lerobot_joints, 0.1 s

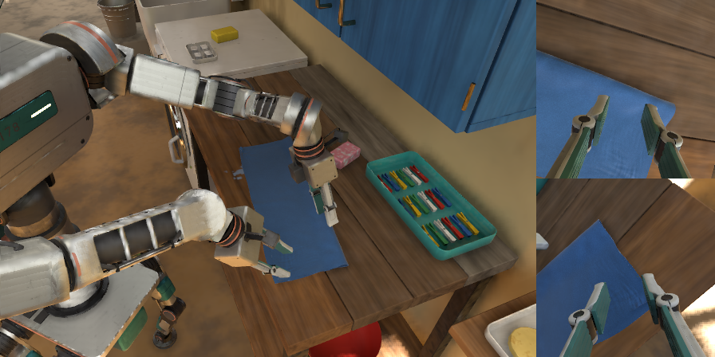R joints 107 8 -114 84 -110 45 -116, 663 95 81, 42 42 -80, 26 -90 -34, 40. L joints 71 26 -48 81 98 -130 132, 707 256 90, 28 3 -96, 71 -68 18, 40. Torso joints 259. Camera 841 -386 792, -30 67 -68, 92 40 0
{"right_j1.pos": 107.0, "right_j2.pos": 7.6, "right_j3.pos": -113.6, "right_j4.pos": 84.2, "right_j5.pos": -109.6, "right_j6.pos": 45.5, "right_j7.pos": -116.4, "right_grip.pos": 28, "left_j1.pos": 70.8, "left_j2.pos": 26.5, "left_j3.pos": -48.4, "left_j4.pos": 81.2, "left_j5.pos": 97.5, "left_j6.pos": -130.4, "left_j7.pos": 131.6, "left_grip.pos": 28, "t1.pos": 258.5}

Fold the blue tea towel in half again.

{"right_j1.pos": 108.5, "right_j2.pos": 4.5, "right_j3.pos": -116.3, "right_j4.pos": 82.7, "right_j5.pos": -108.9, "right_j6.pos": 46.2, "right_j7.pos": -126.7, "right_grip.pos": 28, "left_j1.pos": 74.3, "left_j2.pos": 17.5, "left_j3.pos": -50.4, "left_j4.pos": 67.3, "left_j5.pos": 91.3, "left_j6.pos": -128.7, "left_j7.pos": 121.9, "left_grip.pos": 28, "t1.pos": 258.6}
